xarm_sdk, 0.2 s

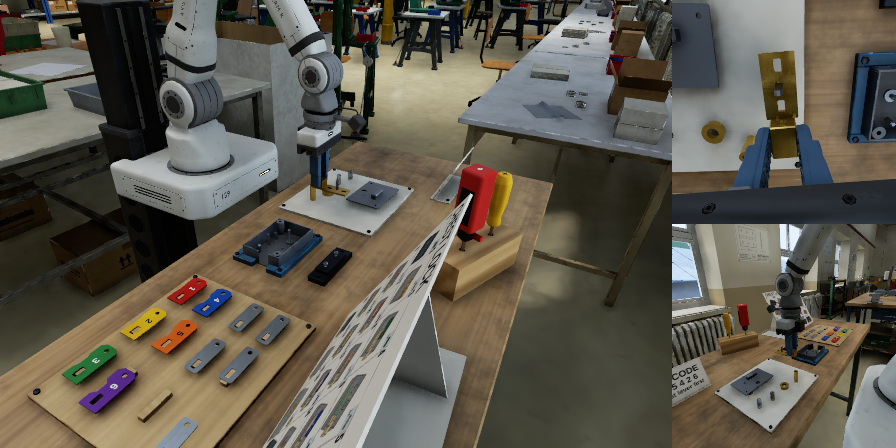R 404 9 87, -1 0 -100, 5 -100 0, 22. Base. Camera 843 -729 490, -40 75 -52, 87 48 2
arm.set_servo_cartesian([404.2, 8.8, 86.7, -179.7, 0.7, 2.6])
arm.set_gripper_position(167)
base.move(0.0, 0.0, 0.0)

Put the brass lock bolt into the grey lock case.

arm.set_servo_cartesian([407.0, -27.8, 87.5, -180.1, 0.4, 20.1])
arm.set_gripper_position(90)
